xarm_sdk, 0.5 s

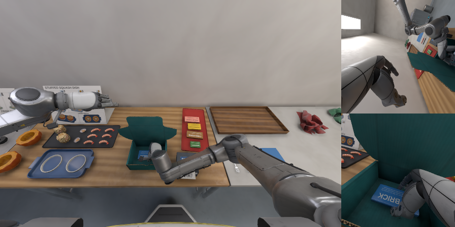R 452 138 923, 1 41 -91, 100 -4 -1, 34, tips 13 16 134, 16 84 135, 7 48 68, -11 47 60. L 537 294 1260, 64 -26 -72, 5 95 -31, 41, tips 12 -12 134, 16 -90 136, 6 -47 80, -11 -44 72. Base. Head 0 46. Camera 136 3 1625, 70 0 -72, 0 -100 0
right.set_servo_cartesian([452.2, 137.6, 923.0, -179.4, -24.1, 87.4])
right.set_gripper_position(276)
right.move_thumb(13.0, 16.3, 133.9)
right.move_index(16.5, 84.1, 135.4)
right.move_middle(6.8, 48.4, 67.8)
right.move_ring(-10.9, 46.8, 60.4)
left.set_servo_cartesian([537.1, 294.4, 1260.0, -157.0, 38.6, -168.0])
left.set_gripper_position(333)
left.move_thumb(12.3, -11.8, 133.7)
left.move_index(16.4, -90.1, 135.5)
left.move_middle(6.4, -47.3, 80.0)
left.move_ring(-10.6, -43.6, 71.7)
base.move(0.0, 0.0, 0.0)
head.move(-0.1, 45.8)

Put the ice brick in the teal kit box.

right.set_servo_cartesian([451.5, 137.6, 920.4, -179.4, -24.1, 87.4])
right.set_gripper_position(335)
right.move_thumb(12.1, 10.5, 133.9)
right.move_index(16.5, 90.0, 135.4)
right.move_middle(6.8, 47.9, 69.8)
right.move_ring(-10.9, 46.3, 62.0)
left.set_servo_cartesian([537.1, 294.4, 1259.8, -157.0, 38.5, -168.0])
left.set_gripper_position(336)
left.move_thumb(12.3, -10.9, 133.6)
left.move_middle(6.4, -47.3, 79.9)
left.move_ring(-10.6, -43.6, 71.8)
head.move(-0.2, 45.7)
